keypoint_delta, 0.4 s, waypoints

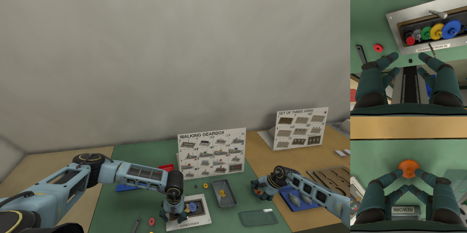R 461 759 219, -17 98 -2, 13 0 -99, 23, tips 18 -19 131, 19 20 132, -19 6 127, -19 -7 128. L -9 680 106, -3 97 -26, 100 1 -9, 39, tips 18 27 131, 19 -28 131, -19 -28 131, -19 28 131. Base. Camera 780, 0 66 76, 100 0 0

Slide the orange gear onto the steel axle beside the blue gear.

R501502499501499486497499516t500511496i500484494m500497498r500504498 L471508484449502491487502555i500500500m500500500r500500500 B500500500
